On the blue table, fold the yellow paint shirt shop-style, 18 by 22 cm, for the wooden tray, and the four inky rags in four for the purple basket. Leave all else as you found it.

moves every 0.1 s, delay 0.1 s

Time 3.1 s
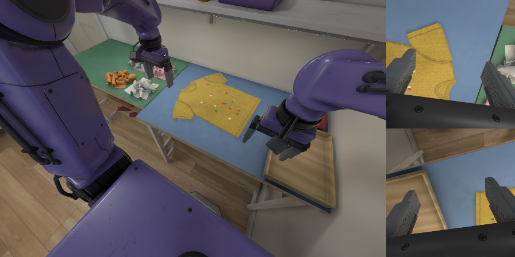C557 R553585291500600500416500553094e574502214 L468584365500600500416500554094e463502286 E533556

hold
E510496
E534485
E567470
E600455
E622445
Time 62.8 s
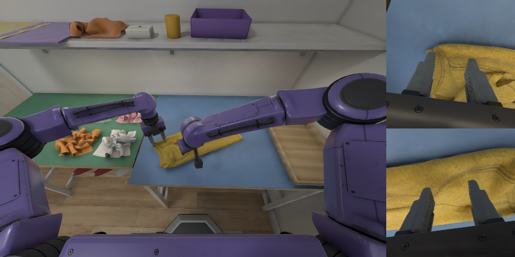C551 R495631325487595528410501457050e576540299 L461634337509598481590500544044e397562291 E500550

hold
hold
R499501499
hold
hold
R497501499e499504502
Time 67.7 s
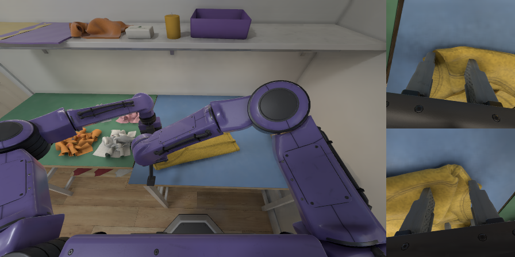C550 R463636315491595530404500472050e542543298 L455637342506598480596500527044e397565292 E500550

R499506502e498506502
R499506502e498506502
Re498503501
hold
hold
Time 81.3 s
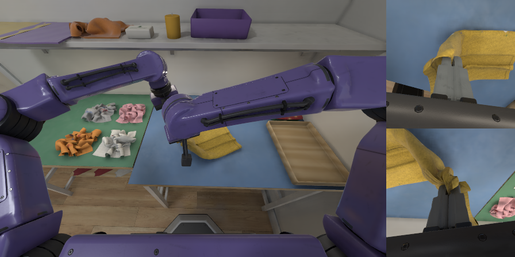C551 R490598319492591540405505468005e572521285 L479597345520598503592480533003e401548290 E500550

R466502489501501498500e461497499 L466503489501500492500
R466504489e461499499 L466504490502500492500
R468506489501500498500e463501498 L467505490502500491500
R473506491501500498500 L473506491501500493500
R479505493 L479506493500500494500
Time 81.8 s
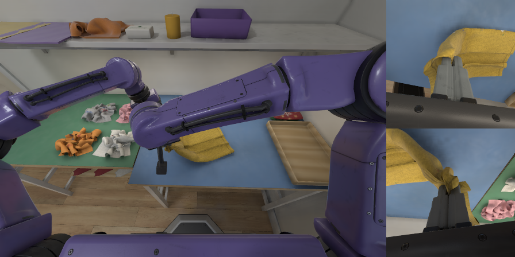C551 R475599314495591541405509469005e557521285 L465599340532595505589468533003e387554280 E500550

R488503496 L488504496
R494501498
hold
hold
hold
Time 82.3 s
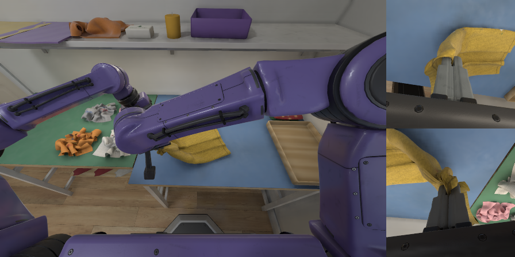C551 R472600313496591541405509469005e553521284 L462600339535594504588466533003e384556277 E500550

R504498500 L503497501500500502500
R508496501499500499500 L508495502500500506500
R515493502 L515493503499500510500
R520492503498500499500 L520492504498501513500
R523491503e523498501 L522491505497501515500
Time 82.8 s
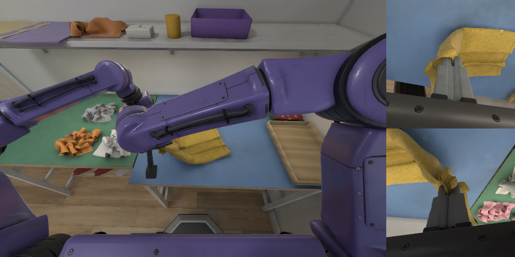C551 R475599313496591541405510469005e557520284 L465599340528596504590472533003e390552281 E500550

R524491504498500499500e525499502 L523491505497501516500
R525492504498500500500e527500502 L524492505497500515500e541480524
R526494505e529500501 L525493506497500514500
R527495504498500502500 L525495507498500511500
R527496505498499504500 L526496507498500508500
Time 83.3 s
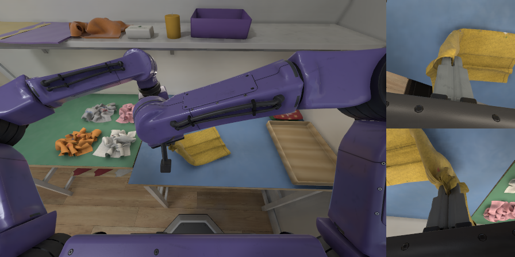C551 R484596315496592539405509469005e567520285 L474596342508600499594492533003e406544291 E500550

R527497505497499505500 L526497507499500505500
R527497505497499506500 L526497506499500504500
R527498505498499506500 L526498507
R527499504498499506500e542513498 L526498507499500503500
R528500504498499506500 L527500507499500503500
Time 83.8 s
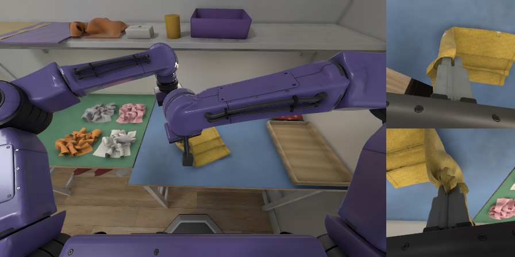C551 R496595317487593535406499467005e583523284 L485594346501600496594500533003e419541296 E500550

R527502505497499506500 L527502507499500503500
R527504505497499506500 L526504506500501503500
R527506504497498506500 L526506506500500503500
R526507504498498506500 L525508506499500503500
R526508504498499506500e537524493 L525509507499500504500
